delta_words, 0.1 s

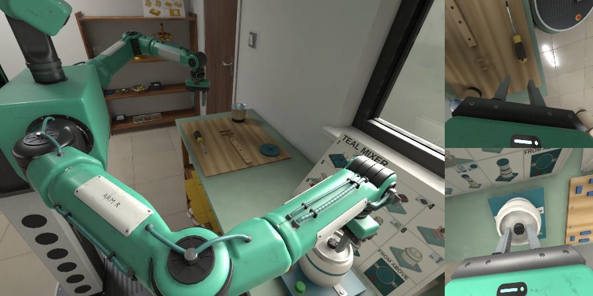R 294 499 326, 0 100 0, 35 0 -94, 32. L -109 457 1061, 0 100 1, -99 0 14, 40. Base. Camera 647, 1 57 82, 100 -3 0

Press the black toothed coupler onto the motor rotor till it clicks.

R up 9 tipaway 0 L right 0 tipaway 0 B500500500
